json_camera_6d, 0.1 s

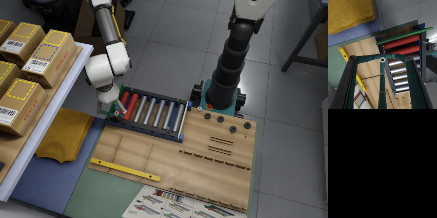R -197 20 981, 2 49 87, 88 -42 22, 12, tips 0 -11 199, 10 6 199, -12 7 199. Base. Camera 1765, -2 -49 -87
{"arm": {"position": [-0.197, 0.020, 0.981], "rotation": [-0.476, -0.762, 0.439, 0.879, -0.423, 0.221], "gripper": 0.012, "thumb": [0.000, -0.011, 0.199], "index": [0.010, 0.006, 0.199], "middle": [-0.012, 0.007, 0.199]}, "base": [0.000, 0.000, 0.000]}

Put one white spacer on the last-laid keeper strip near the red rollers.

{"arm": {"position": [-0.197, 0.021, 0.983], "rotation": [-0.476, -0.762, 0.439, 0.879, -0.422, 0.221], "gripper": 0.000, "thumb": [-0.001, 0.000, 0.195], "index": [-0.006, -0.001, 0.193], "middle": [0.006, -0.002, 0.192]}, "base": [0.000, 0.000, 0.000]}
